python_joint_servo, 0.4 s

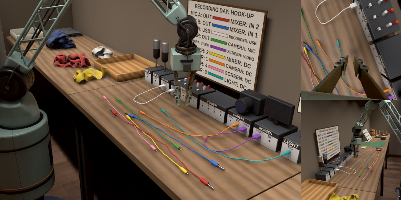R joints 17 30 108 9 42 -96, 730 -174 92, 4 9 -99, 95 -30 1, 24. Torso joints 21. Base. Camera 106 -1404 686, 33 86 -40, 94 -35 1
arm.servo_j([0.292, 0.529, 1.878, 0.156, 0.727, -1.674])
arm.gripper.move(0.024)
torso.move(0.021)
base.move(0.000, 0.000, 0.000)

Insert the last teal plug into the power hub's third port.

arm.servo_j([0.218, 0.486, 1.974, 0.165, 0.707, -1.897])
base.move(0.000, 0.000, 0.001)
